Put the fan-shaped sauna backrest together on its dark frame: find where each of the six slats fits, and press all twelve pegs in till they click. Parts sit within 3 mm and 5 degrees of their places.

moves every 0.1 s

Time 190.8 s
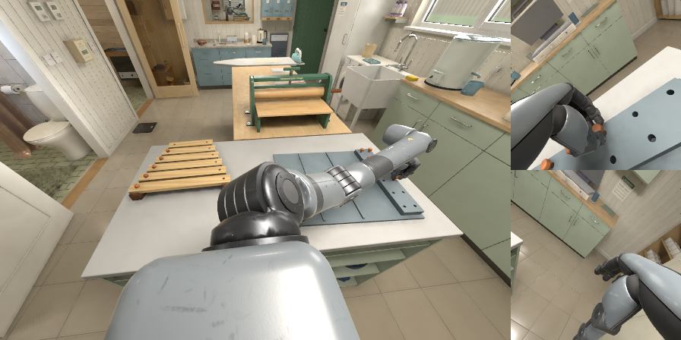C544 R635561227501600500599499511096t517487622i529606623m506607625r482607621e581543145 L650630373500600500401500489009t517466623i525441624m506442624r487460562e554587322 E583545

L493468501500499500500r500500497
L484464503500497500500r500500497e493509501
L469469507500493500500t501487496m500507497
L455479511499490500500t501485495i499509497m500508496r500499497
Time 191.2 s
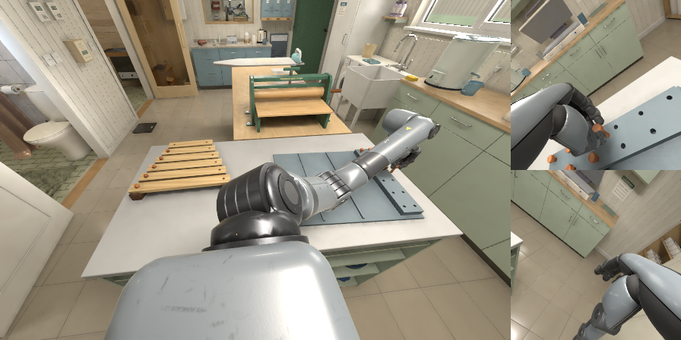C544 R635561227501600500599499511096t517487622i529606623m506607625r482607621e581543145 L640617376501600500402501481009t517466623i525441625m506441625r487460559e550592322 E583545

L447489513499488501500t502484495m500509496
L445496514500487501500t502483494i499510497
L445500513500487501500r500499499
L444501513499487501500
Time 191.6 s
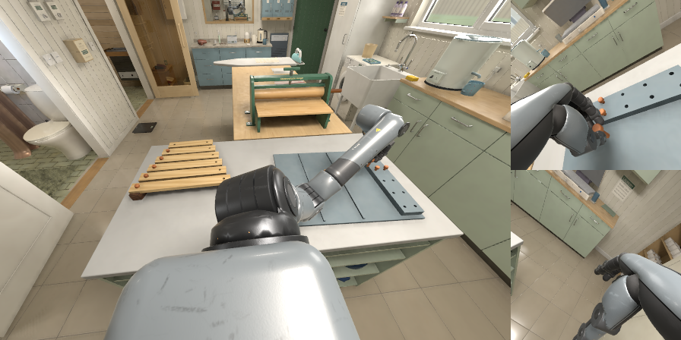C544 R635561227501600500599499511096t517487622i529606623m506607625r482607621e581543145 L617614381501600500407501463008t517466623i525441625m506442624r487458557e536605322 E583545

L444501513499488501500
L445501513499488501500e475517494
L445501513499487501500e476515493
L445501513500487501500e476513494
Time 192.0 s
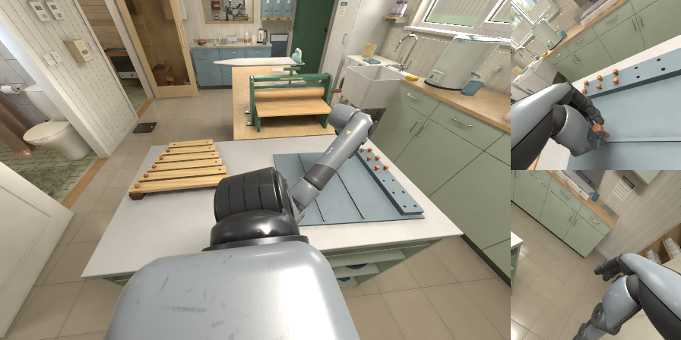C544 R635561227501600500599499511096t517487622i529606623m506607625r482607621e581543145 L592614387501600500416501446008t517466623i525441625m506442625r487458557e524613319 E583545

L445501513500487501500
L445501514499487501500
L445501513499488501500
L445501513500488501500
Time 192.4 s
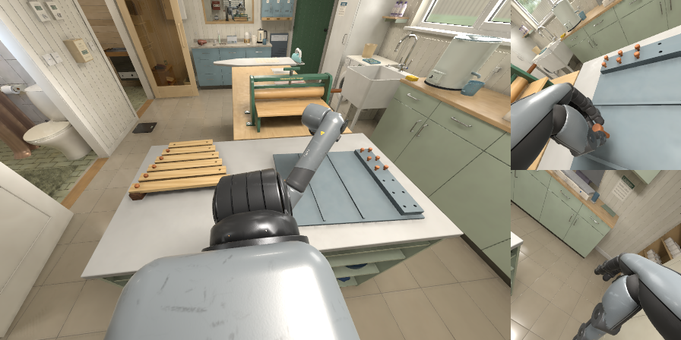C544 R635561227501600500599499511096t517487622i529606623m506607625r482607621e581543145 L568614393501600500428500431008t517466623i525441625m506442625r487458557e513617317 E583545

L445501513500487501500
L445501513500487501500
L446500513500487501500t501489496i499507497m500506497r500499500
L446500513500487500500
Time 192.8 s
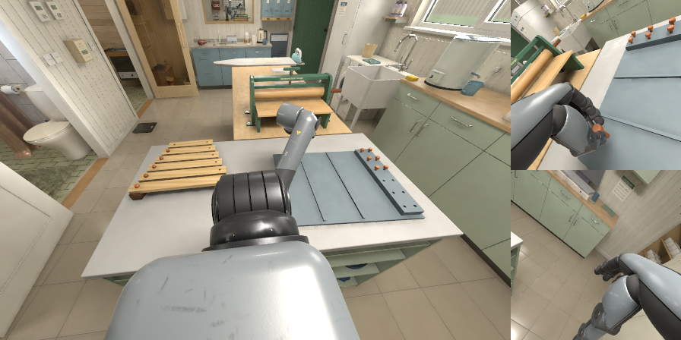C544 R635561227501600500599499511096t517487622i529606623m506607625r482607621e581543145 L544614399500600500443500418009t517467623i525441625m506442624r486457557e504619315 E583545

L446501513500488500500t501488496m500507497
L446500513500488501500m500506498
L446500513499487501500
L446500513500487500500
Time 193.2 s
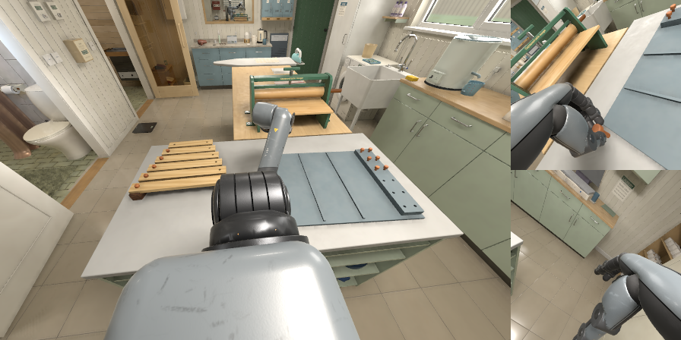C544 R635561227501600500599499511096t517487622i529606623m506607625r482607621e581543145 L520615405501600499460500408009t516467623i525441624m506442625r486457557e497620315 E583545

L446500513500487500500m500506497
L446500513500487501500
L446500513500488501500t502487496
L446501513500488501500t502486496m500507497
